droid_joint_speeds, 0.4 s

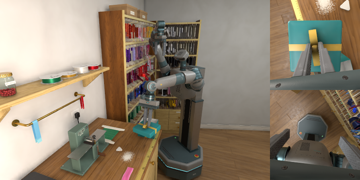R joints 157 10 -96 73 153 -112 73, 351 2 564, 0 0 -100, 0 -100 0, 128. L joints -56 141 40 62 116 -72 48, 756 503 166, 18 13 -98, 60 -80 0, 17. Torso joints 664. Camera 1212 1344 727, -38 -87 -32, -91 41 -2

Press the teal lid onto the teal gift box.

[0.00, 0.00, 0.00, 0.00, 0.00, 0.00, 0.00, 0.00, 0.11, -0.15, 0.07, 0.40, -0.10, 0.11, -0.42, 0.91, 0.000]
